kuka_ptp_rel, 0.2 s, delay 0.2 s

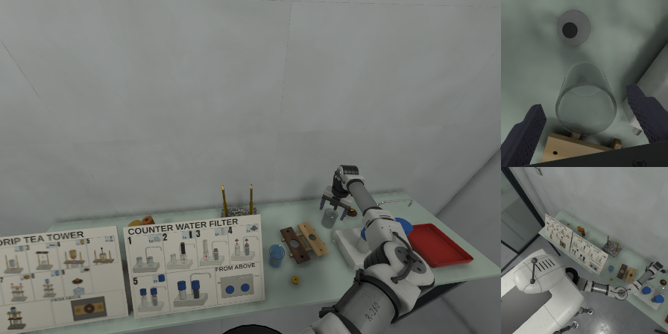R joints 63 81 -86 59 -100 89 35, 788 -364 86, -1 0 -100, -63 -77 1, 83. Torso joints 672. Base. Camera 258 2 702, 82 2 -57, 2 -100 0

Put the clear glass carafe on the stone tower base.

PTP_REL {A1 0.04, A2 -0.13, A3 -0.09, A4 0.12, A5 -0.07, A6 -0.12, A7 0.10}
